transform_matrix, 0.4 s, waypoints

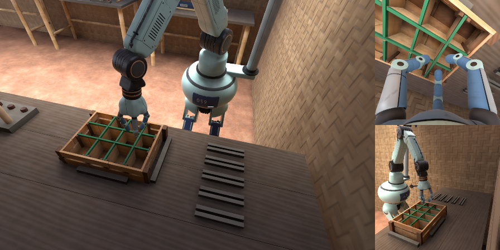R 454 -222 913, 10 -5 -99, 3 100 -5, 35, tips 0 -26 147, 24 14 146, -19 13 146. Base. Camera 879 41 1421, -70 -11 -71, -21 97 6
matrix: -0.995 0.027 0.096 0.454 0.022 0.999 -0.048 -0.222 -0.097 -0.045 -0.994 0.913; gripper: 0.035; thumb: 0.000 -0.026 0.147; index: 0.024 0.014 0.146; middle: -0.019 0.013 0.146
base: 0.000 0.000 0.000

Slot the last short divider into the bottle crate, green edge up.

matrix: -0.941 0.060 0.334 0.443 -0.016 0.976 -0.219 -0.257 -0.339 -0.211 -0.917 1.001; gripper: 0.059; thumb: 0.000 -0.038 0.146; index: 0.032 0.018 0.146; middle: -0.032 0.019 0.146
